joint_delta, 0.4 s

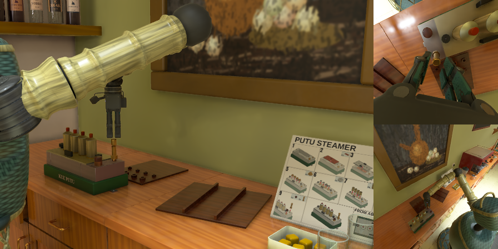R joints 115 21 69 115 -72 -71 -58, 587 77 216, -1 1 -100, 59 81 0, 33. Torso joints 725. Base. Camera -324 -1175 536, 71 68 -19, 69 -72 1

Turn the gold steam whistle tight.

R556555533544557457488537 B500500500
